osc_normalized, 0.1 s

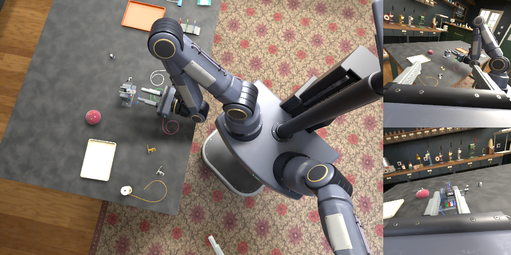R 295 -477 84, 50 -87 0, -87 -49 -7, 30. L 509 22 235, -24 -97 -7, -96 23 13, 110. Camera 374 -132 960, -14 -14 -98, -72 69 1

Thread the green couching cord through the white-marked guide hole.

[-0.006, -0.004, 0.054, 0.001, 0.001, -0.096, 0.82, 0.000, 0.000, 0.000, 0.000, 0.000, 0.000, -1.00]
